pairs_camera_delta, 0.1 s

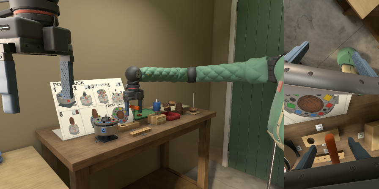R -46 97 1057, 1 99 16, 74 -11 67, 80. L -169 6 331, 1 99 16, 30 -15 94, 110. Base. Camera 350, -1 -99 -16

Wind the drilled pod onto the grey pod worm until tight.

R: position x=+7 y=-49 z=+0 rotation rx=+0.0 ry=-1.0 rz=-0.2 | L: position x=+0 y=+0 z=+0 | base forward=+0 left=+0 turn_left=+0.0
